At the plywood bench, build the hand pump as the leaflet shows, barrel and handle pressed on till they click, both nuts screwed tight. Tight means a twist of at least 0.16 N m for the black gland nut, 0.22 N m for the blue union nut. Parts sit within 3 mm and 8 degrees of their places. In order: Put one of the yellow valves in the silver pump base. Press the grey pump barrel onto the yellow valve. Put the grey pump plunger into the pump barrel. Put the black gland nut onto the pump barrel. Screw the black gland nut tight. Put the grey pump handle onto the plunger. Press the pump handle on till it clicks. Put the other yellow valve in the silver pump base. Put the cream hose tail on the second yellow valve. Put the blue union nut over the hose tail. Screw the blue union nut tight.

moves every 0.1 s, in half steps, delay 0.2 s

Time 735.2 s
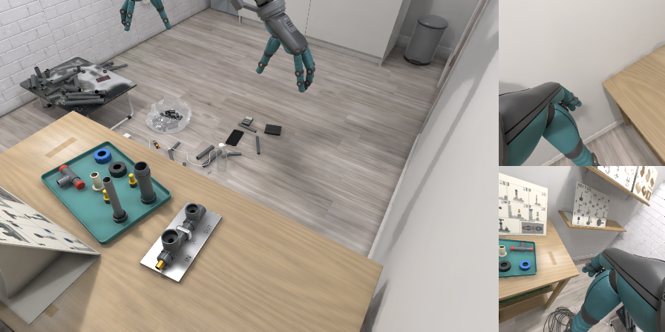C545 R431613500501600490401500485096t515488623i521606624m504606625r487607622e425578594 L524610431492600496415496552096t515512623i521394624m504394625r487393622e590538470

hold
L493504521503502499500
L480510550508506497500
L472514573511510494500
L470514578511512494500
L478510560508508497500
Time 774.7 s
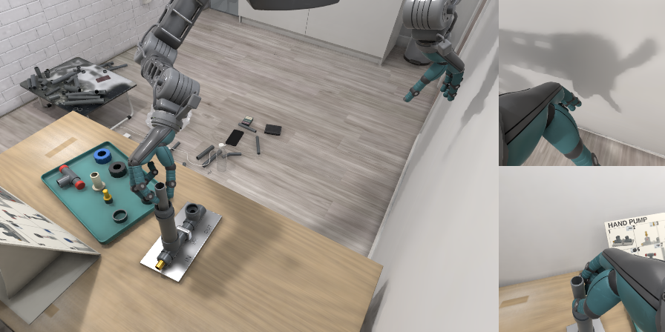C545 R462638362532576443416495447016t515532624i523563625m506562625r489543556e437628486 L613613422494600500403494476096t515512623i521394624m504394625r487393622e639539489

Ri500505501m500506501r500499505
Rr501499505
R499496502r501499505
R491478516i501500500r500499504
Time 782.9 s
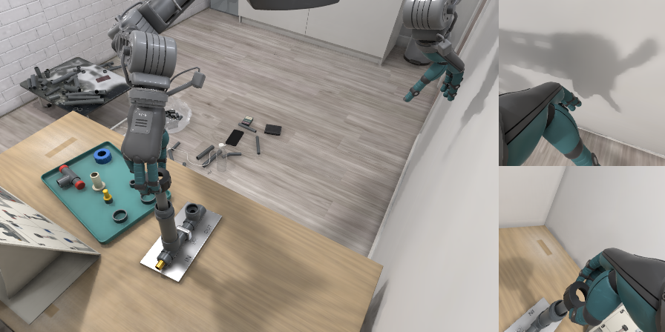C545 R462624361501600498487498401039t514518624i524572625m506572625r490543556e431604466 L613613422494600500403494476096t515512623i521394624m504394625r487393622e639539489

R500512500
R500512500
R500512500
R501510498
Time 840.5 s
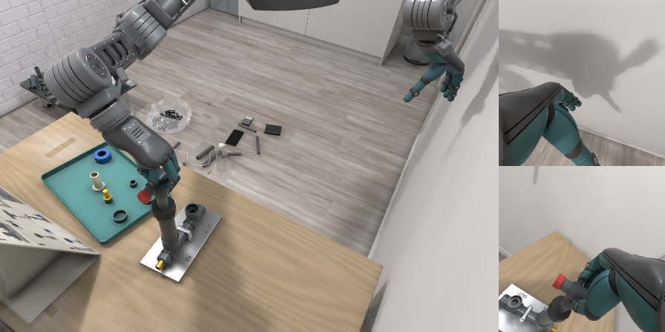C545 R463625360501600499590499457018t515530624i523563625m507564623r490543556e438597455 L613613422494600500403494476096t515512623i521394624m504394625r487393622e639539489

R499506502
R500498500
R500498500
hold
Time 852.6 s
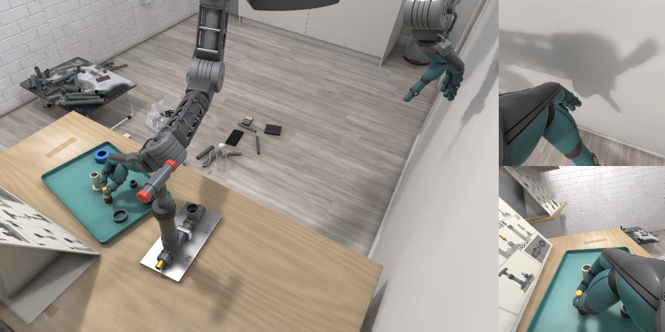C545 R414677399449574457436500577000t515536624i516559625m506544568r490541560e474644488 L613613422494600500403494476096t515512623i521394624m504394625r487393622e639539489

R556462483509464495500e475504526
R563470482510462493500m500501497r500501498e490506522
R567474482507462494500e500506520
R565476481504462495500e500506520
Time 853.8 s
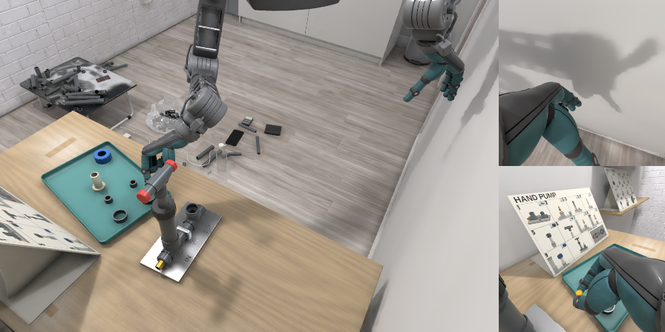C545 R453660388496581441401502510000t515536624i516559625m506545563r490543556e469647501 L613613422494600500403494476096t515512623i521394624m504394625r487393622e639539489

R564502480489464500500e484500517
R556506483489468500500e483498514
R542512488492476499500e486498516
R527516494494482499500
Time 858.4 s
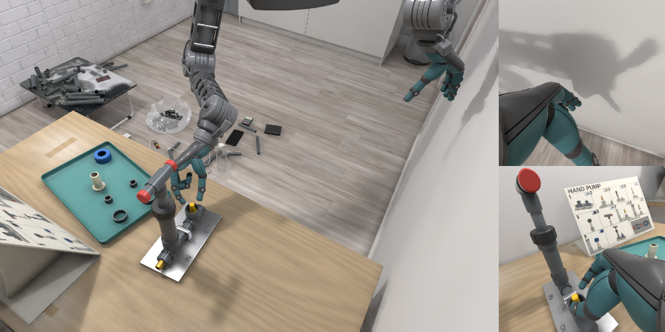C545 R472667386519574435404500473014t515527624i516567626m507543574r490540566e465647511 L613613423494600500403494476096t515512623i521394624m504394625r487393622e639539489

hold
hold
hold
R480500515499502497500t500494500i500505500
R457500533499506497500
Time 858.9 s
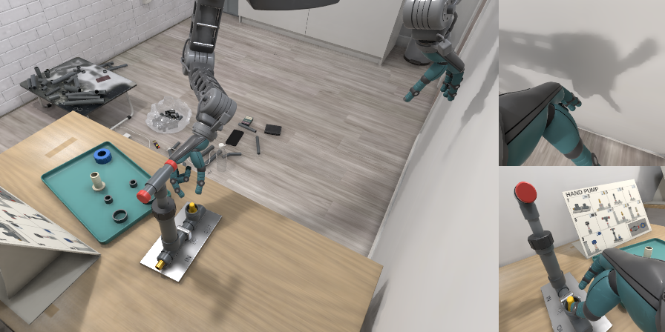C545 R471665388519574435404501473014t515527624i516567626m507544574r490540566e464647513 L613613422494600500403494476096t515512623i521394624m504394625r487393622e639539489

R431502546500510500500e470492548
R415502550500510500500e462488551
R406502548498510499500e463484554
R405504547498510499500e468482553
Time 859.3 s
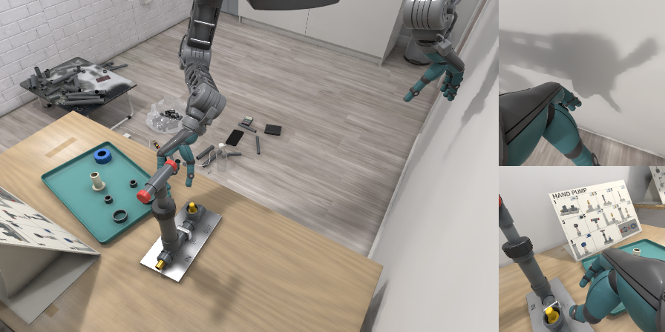C545 R461665395516574434403501477022t515521624i516572626m507544574r490540566e461646519 L613613423494600500403494476096t515512623i521394624m504394625r487393622e639539489

R404504545498510499500e470480548
R404506545500510500500e471480546
R402506544500510500500e473480545
R402506544497510501500e474478543
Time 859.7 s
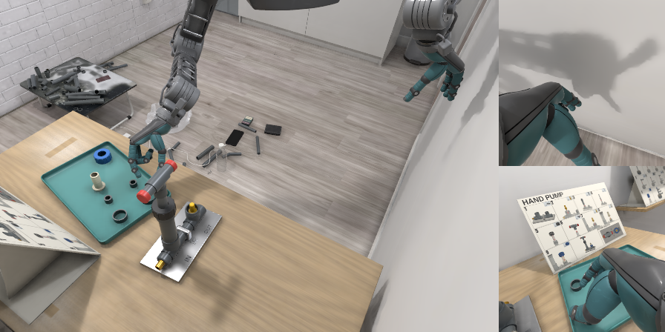C545 R440666405512573432401502484022t515521624i516572626m507544574r490540566e454643530 L613613422494600500403494476096t515512623i521394624m504394625r487393622e639539489

R402508544497508501500
R403512542499508502500
R409514538499506502500
R418514532497506501500e479478523
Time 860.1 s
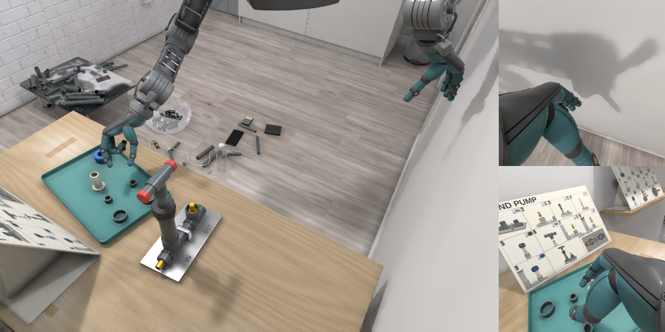C545 R419667414508572431400502491022t515521624i516572626m507544574r490540566e448638540 L613613422494600500403494476096t515512623i521394624m504394625r487393622e639539489

R437518523
R459520514500504500500
R480514506
hold
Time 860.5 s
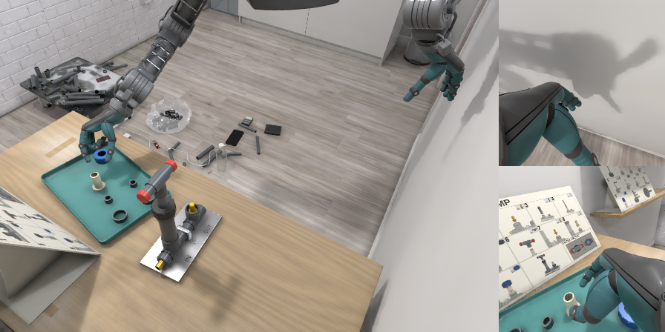C545 R404671420505571430400501494022t515521624i516572626m507544574r490540566e444634545 L613613423494600500403494476096t515512623i521394624m504394625r487393622e639539489

hold
hold
R504518480
R506536461501500503500
R505538454
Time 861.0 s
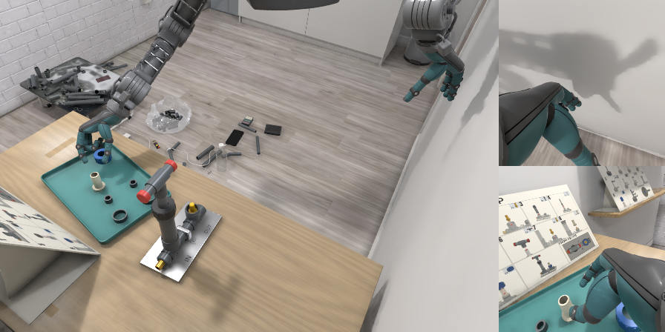C545 R402672421504571430400501495022t515521624i516572626m507544574r490540566e444634545 L613613422494600500403494476096t515512623i521394624m504394625r487393622e639539489

R504534462t500507500i500494500
R500522480t500513500i500488500
R501510494t500512500i500488500
Rt500502499i500497499
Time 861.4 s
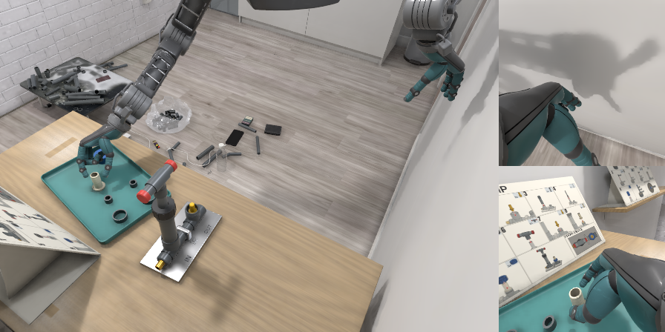C545 R403679412504572430400500495021t515522624i516571626m507544574r490540566e446638536 L613613422494600500403494476096t515512623i521394624m504394625r487393622e639539489

Rt500505498i500494498m500500499r500500499
Rt501510496i502490496m500500497r500500497
R500500500t501512497i502489497
Ri502489497m500500497r500500497
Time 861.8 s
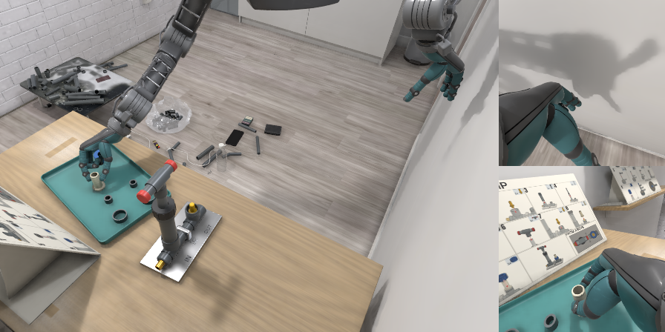C545 R403680411504572430400500495009t515529624i515563625m507544574r490540566e446638535 L613613422494600500403494476096t515512623i521394624m504394625r487393622e639539489

Rm500500497r500500497
Rm500500497
Rm500500497r500500497
hold
Rm500500497r500501497
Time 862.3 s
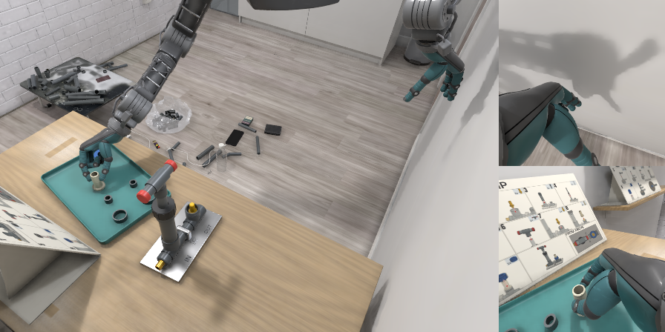C545 R403681411504572431400500495007t515531624i516562625m507544568r490540561e446638535 L613613422494600500403494476096t515512623i521394624m504394625r487393622e639539489

R500496500
R503476499500498500500m500500497r500501498e484492506
R511454496500496500500e475486507
R536444483502490501500
R563448471504482502500m500501499r500501499
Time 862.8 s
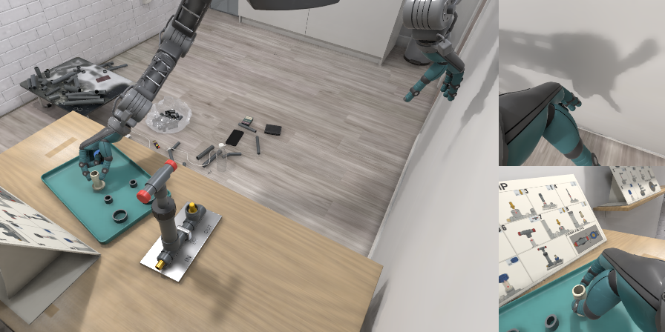C545 R403679411504572431400500494007t515531624i516562625m507544565r490541557e445638535 L613613422494600500403494476096t515512623i521394624m504394625r487393622e639539489

R582456464504478500500
R587462462503478499500e486496478
R587466462502480501500e487498475
R590468461500478500500e490500469
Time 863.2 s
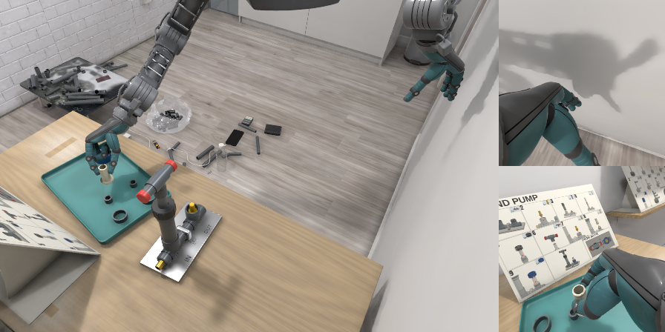C545 R415668406511573433401500484008t515531624i516562625m507545563r490542556e441636534 L613613422494600500403494476096t515512623i521394624m504394625r487393622e639539489

R592472460501478498500e493502466
R590474461501478498500e497504462
R590476459500478500500e499504458
R592478460500478500500e502504457
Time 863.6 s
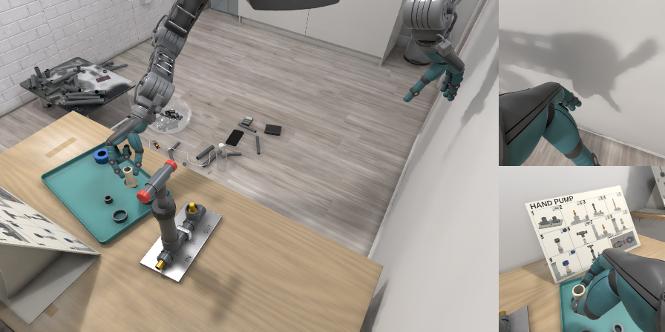C545 R434661399521574436405500469008t515531624i516562625m507545563r490542556e439636528 L613613422494600500403494476096t515512623i521394624m504394625r487393622e639539489

R592482460498480499500e505506454
R590486461496480498500
R584492463496480498500
R576496468499482497500
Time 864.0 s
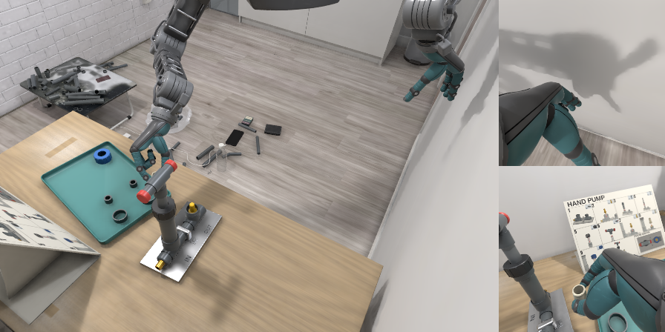C545 R454657390531573440411500455008t515531624i516562625m507545563r490542556e440637518 L613613422494600500403494476096t515512623i521394624m504394625r487393622e639539489

R559506476499486497500
R538514484498490499500
R518512493498494499500
hold
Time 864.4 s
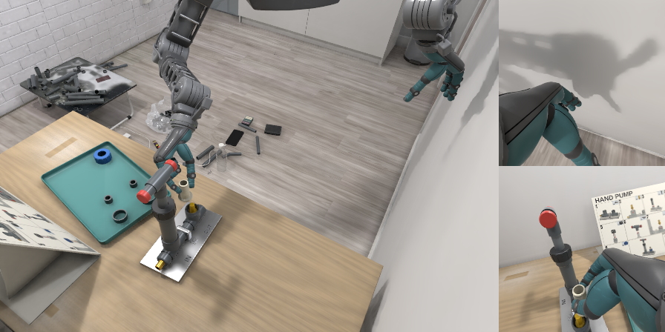C545 R470656383539572443417500444008t515531624i516562625m507545563r490542556e443639510 L613613422494600500403494476096t515512623i521394624m504394625r487393622e639539489

hold
hold
R500504500
R500508500
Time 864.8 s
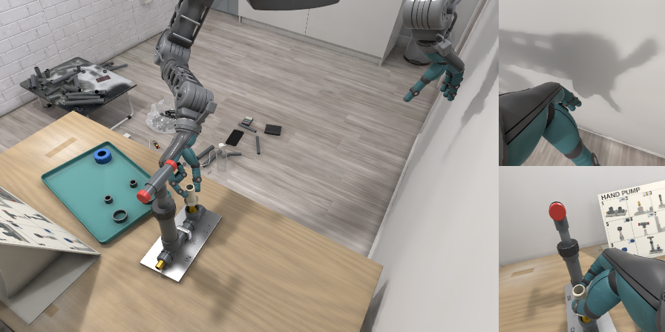C545 R473657382541572443419500442008t515531624i516562625m507545563r490542556e444639510 L613613422494600500403494476096t515512623i521394624m504394625r487393622e639539489

R500512500
R500512500e496496500
R500512500e496496500
R498510499e499500502
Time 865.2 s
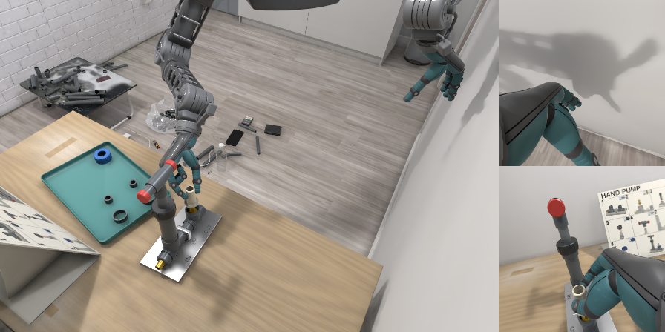C545 R473659382541572443419500442008t515531624i516562625m507545563r490542556e444639510 L613613422494600500403494476096t515512623i521394624m504394625r487393622e639539489

R500512500t502511497r500501500
R500512500
R500512500
R500512500
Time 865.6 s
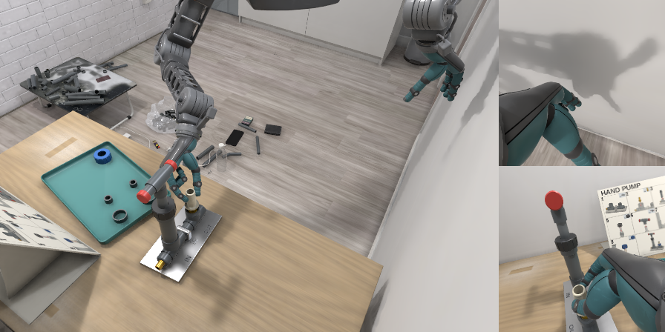C545 R473662382541572443419500442008t515531624i516562625m507545563r490543556e444639510 L613613422494600500403494476096t515512623i521394624m504394625r487393622e639539489

R500512500
R500512500
R500512500
R500510500
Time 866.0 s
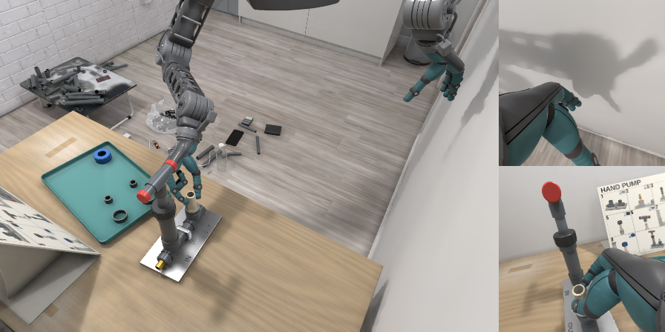C545 R473664382541572443419500442008t516531624i516562625m507545563r490543556e445640511 L613613422494600500403494476096t515512623i521394624m504394625r487393622e639539489

hold
R500500500
hold
R500500500
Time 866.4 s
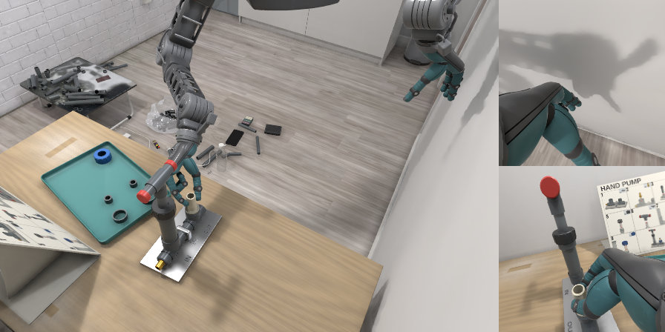C545 R473665382541571443419500442008t516531624i516562625m507545563r490543556e445640511 L613613422494600500403494476096t515512623i521394624m504394625r487393622e639539489

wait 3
Rt501508498i501493498
Rt500502499i500498499
Rt500499500i500501500
Rt500497500i500503500
Rt500495500i500506500m500500501
Rt500492500i500509500m500499505r500498504
Rt499494500i499506500m500500506r500497506
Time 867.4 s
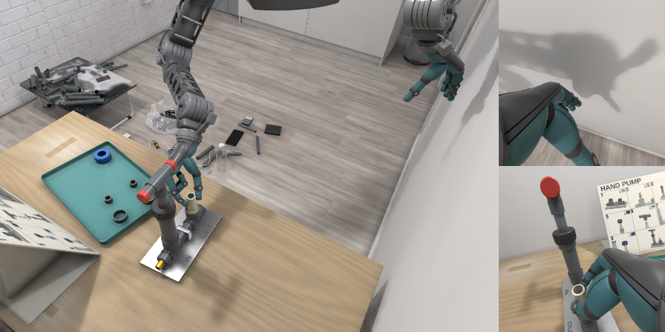C545 R472665382541572443419500442012t516528624i516565625m507545563r490543556e445640511 L613613422494600500403494476096t515512623i521394624m504394625r487393622e639539489

Rm500500506r500497507
R498496504m499500506r500499506
R492482514m499499505
R483470523m500500502
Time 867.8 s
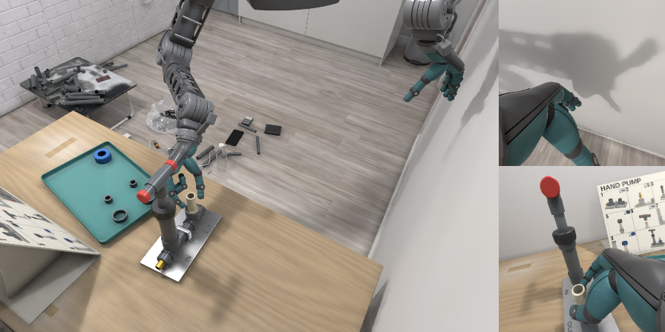C545 R473665382541572443419500442021t515522624i515572625m507544570r490540563e445640511 L613613422494600500403494476096t515512623i521394624m504394625r487393622e639539489

R480466526m500500501
R484474521m500500501r500500501
R492484512
R498494504
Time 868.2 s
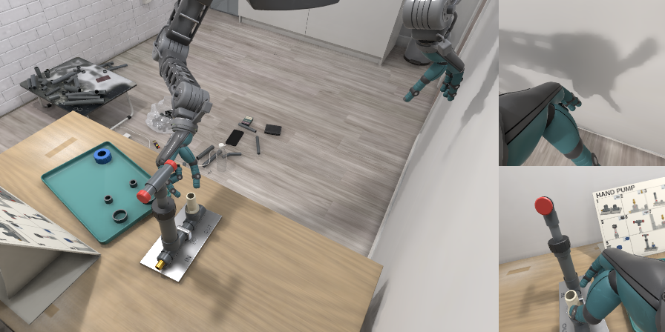C545 R469659387541572443419500442022t515521624i515572625m506544573r490540565e442639514 L613613422494600500403494476096t515512623i521394624m504394625r487393622e639539489

hold
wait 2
Rt500496501i500506501m500500505
Rt500485502i502516502m499506525
Rt500474501i505525501m498531545
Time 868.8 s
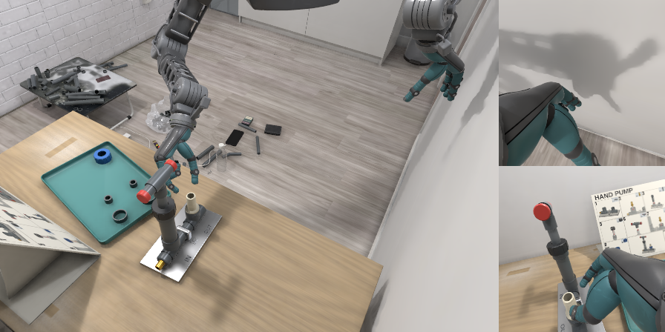C545 R469658388541572443419500442022t515521624i515572625m506543574r490540566e441638516 L613613422494600500403494476096t515512623i521394624m504394625r487393622e639539489

Rt500472498i507526498m499557543
Rt500481497m501556524
Ri504508498m501531505
Rm501513499
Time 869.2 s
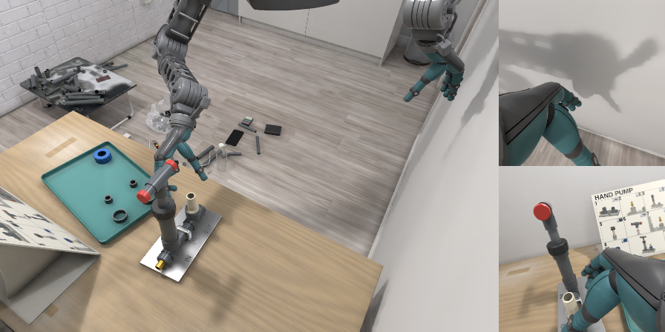C545 R469658388541572443419500442084t515493625i521601626m505584624r490540566e441638516 L613613422494600500403494476096t515512623i521394624m504394625r487393622e639539489

hold
R496500505503500499500t500506501i500492501m501492500
R478502521509506500500t500511501i500488500m501487500
R454506539517512501500t500515501i500490500m500487500e478486519
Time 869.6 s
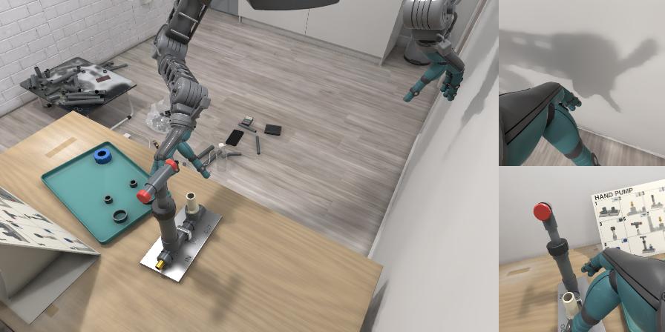C545 R469658388541572443419500442096t515488623i524604625m506606625r490540566e441638516 L613613422494600500403494476096t515512623i521394624m504394625r487393622e639539489

R434510554526516501500t500513500i500495498m500488500e472480525
R420510563530520502500t500510500i500492499m500495500e469478526
R414510565531522503500t500506500i500495500m500495500
R414512565532520506500i500494500m500497500
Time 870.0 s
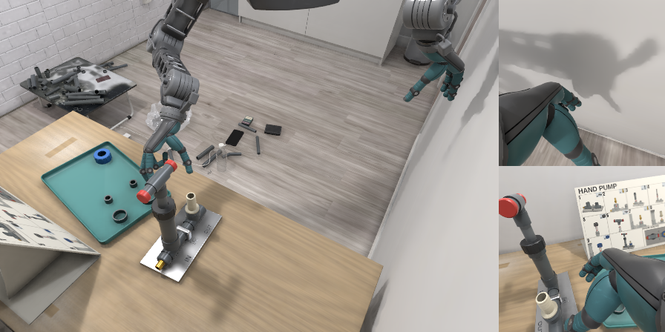C545 R458660397536579451414508450070t515505624i523591625m506589625r490540566e437635519 L613613422494600500403494476096t515512623i521394624m504394625r487393622e639539489

R414512565532520507500t500504500i500499500r500500499
R413514564531520509500t500508500i500497500m500496500r500500497e477478518
R413516564530520511500t500502500m500498500r500501500e475476517
R413516564529520513500t500497500i500499500m500500501r500500501e477476518
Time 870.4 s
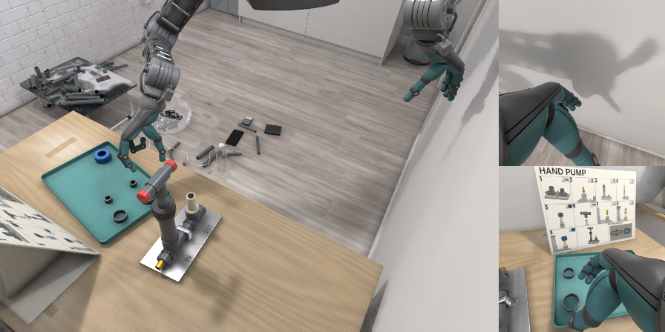C545 R439663411526590465407513466060t515510624i523585625m506585625r490540566e433632525 L613613422494600500403494476096t515512623i521394624m504394625r487393622e639539489

R414518565527518512500m500501500
R415520563526516511500t500497500
R413522562525516513500
R415522563522516514500e484480521
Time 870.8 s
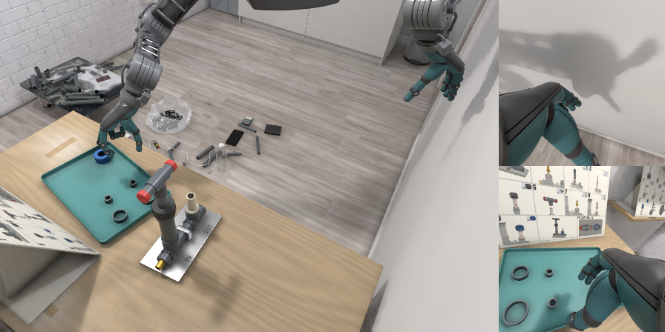C545 R420667426514597481402511482059t515510624i523584625m506584625r490540566e428627530 L613613422494600500403494476096t515512623i521394624m504394625r487393622e639539489

R419526558520514513500e486480522
R428530553517510512500e490484517
R450530539512508508500e494490513
R469528526508506506500
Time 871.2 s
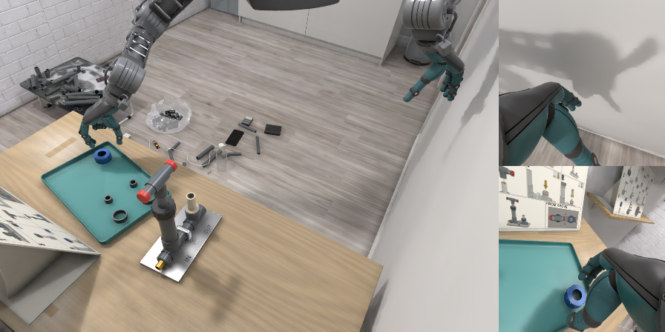C545 R402672439504600496400504493060t515509624i523584625m506584625r490540566e425623534 L613613423494600500403494476096t515512623i521394624m504394625r487393622e639539489

R486516511
R497506503
hold
hold
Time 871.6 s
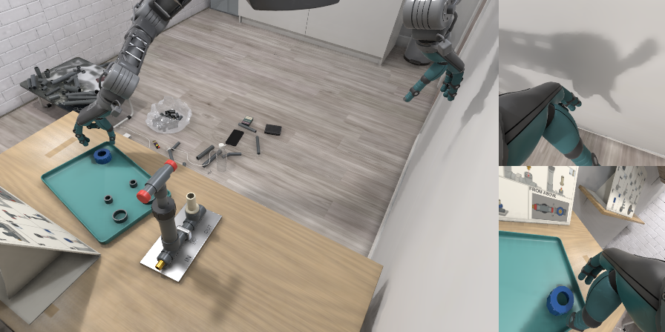C545 R396677444501600501400501497060t515509624i523584625m506584625r490540566e425622536 L613613422494600500403494476096t515512623i521394624m504394625r487393622e639539489

R502520486
R505542474
R503550477498500499500
R502544490t500506500i500494500m500494500
R500528500t500512500i500488500m500488500
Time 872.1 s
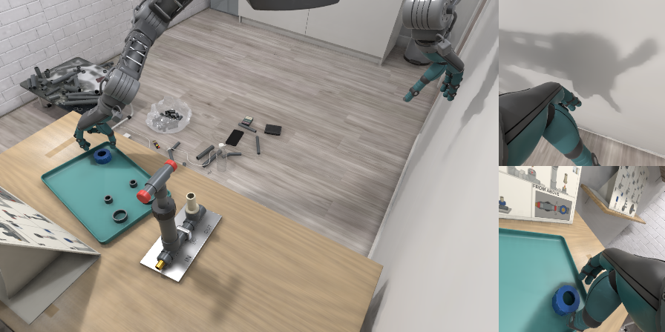C545 R397681441500600501400501497060t515509624i523584625m506584625r490540566e425623533 L613613423494600500403494476096t515512623i521394624m504394625r487393622e639539489

R500512500t500512500i500488500m500488500
Rt500503500i500497500m500497500
Rt501505499i500499499m500500499r500500499
Rt501514497i500495499m500496498r500500497
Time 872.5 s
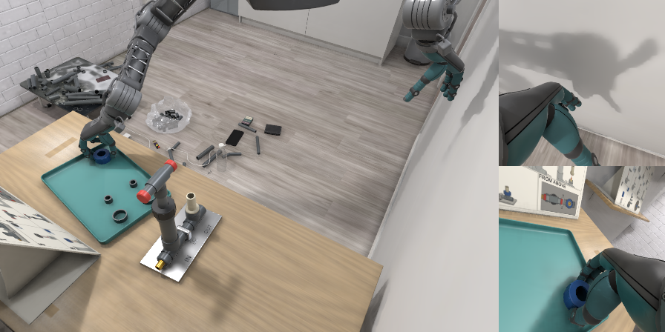C545 R397687440501600500400501497042t515517625i523575626m506574625r490540566e427625532 L613613423494600500403494476096t515512623i521394624m504394625r487393622e639539489

Rt502521495i499490498m500492497
Rt501518496m500491498r500500497
Rt501520496i499487498m499488498r500500497
Rt501519496
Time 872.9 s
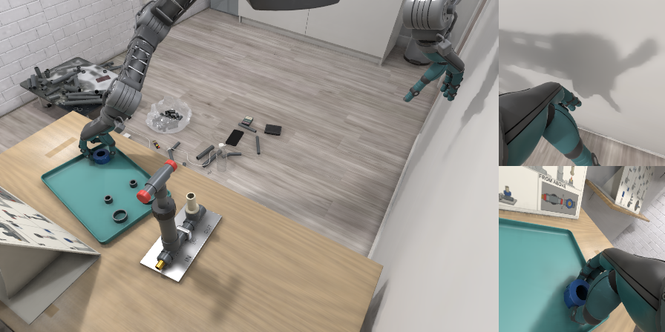C545 R397687440501600500400501497040t515520624i524575625m506575625r490540564e427625532 L613613422494600500403494476096t515512623i521394624m504394625r487393622e639539489

Rm500489497r500500497
Rt502521495r500501497
hold
R501496498
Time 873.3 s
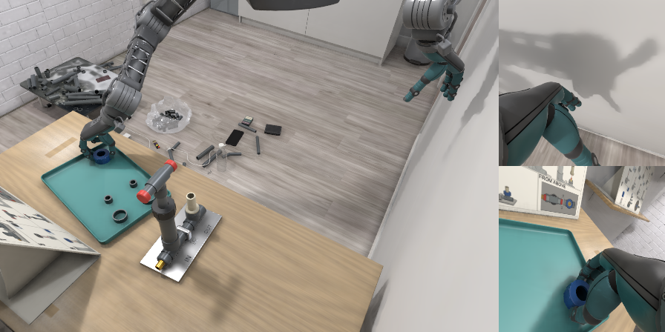C545 R397687440501600500400501497039t515519624i524574625m506573625r490540560e427625532 L613613422494600500403494476096t515512623i521394624m504394625r487393622e639539489

R504472495500498500500i498489498r500501498
R513448490500492500500e486482502
R540440474500478500500e479478497
R567442458500468500500r500501499
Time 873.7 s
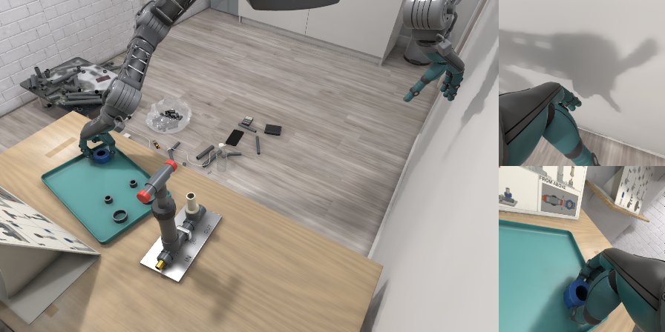C545 R398685440501600500400501496039t515519624i524574625m506573625r490541558e427625532 L613613422494600500403494476096t515512623i521394624m504394625r487393622e639539489

R587450447500462500500
R593456443500460500500
R591462444502462501500e485490456
R591462442500462500500e483488449
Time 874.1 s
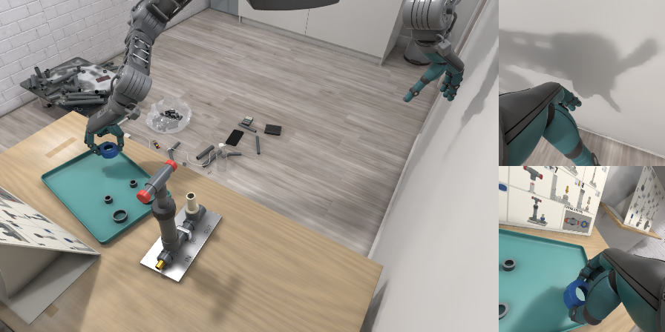C545 R410673432501600500403500476039t515519624i524574625m506573625r490543556e423622529 L613613423494600500403494476096t515512623i521394624m504394625r487393622e639539489

R592464440501462498500e486488443
R592466440501462498500
R590468439501462498500
R591470438498460499500
